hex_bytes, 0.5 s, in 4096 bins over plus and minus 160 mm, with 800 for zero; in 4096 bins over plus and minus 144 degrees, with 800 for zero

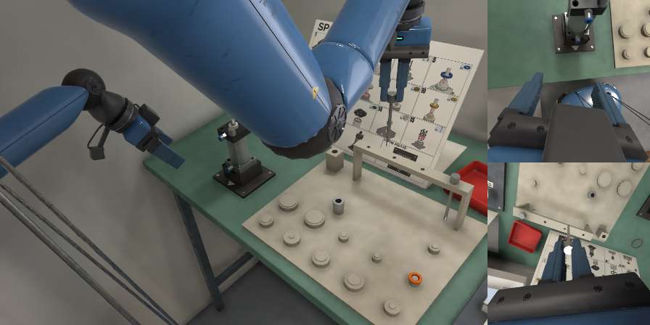R 207 360 606, 0 100 0, -95 0 31, 15. L -237 476 679, 45 86 22, 45 0 -89, 80. Base. Camera 1431, -10 61 78, 99 15 0

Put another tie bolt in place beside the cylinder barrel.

764B2B7D57FC7FF5BCE8780080080080080080025E800800800
